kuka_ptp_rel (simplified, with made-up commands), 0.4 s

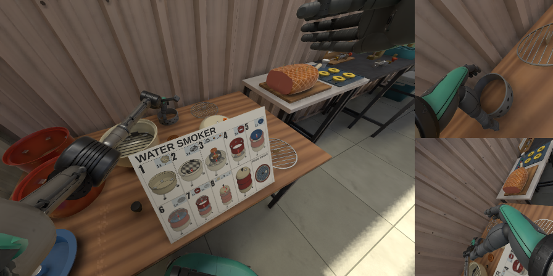R joints 67 60 -23 135 -120 64 -51, 489 -100 481, 39 91 -16, 89 -41 -18, 96, tips 15 -12 123, 21 106 124, 4 106 125, -13 107 122, -28 104 102. L joints 67 24 -32 40 20 -45 25, 769 365 49, 18 6 -98, -94 -28 -19, 96, tips 15 25 116, 21 -119 116, 4 -119 117, -12 -120 113, -28 -117 93. Torso joints 201. Base. Head 10 36. Camera 163 15 509, 69 14 -72, 16 -99 -3

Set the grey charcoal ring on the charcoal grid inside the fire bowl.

L: PTP_REL {A1 0.44, A2 -1.49, A3 -0.14, A4 -4.41, A5 -0.28, A6 3.36, A7 -0.54}
